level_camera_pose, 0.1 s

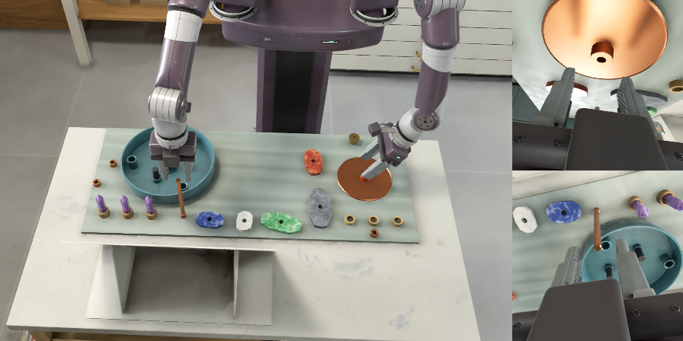R -163 1043 805, -1 100 0, -100 -1 4, 42. L 309 1163 932, -48 88 1, -2 0 -100, 52. Base. Camera 1972, 1 79 62, 100 -2 0
R459761451499600500400499504042 L577791483452588501498500400052 B500500500

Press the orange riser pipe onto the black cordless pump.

R459763451499600500400499503042
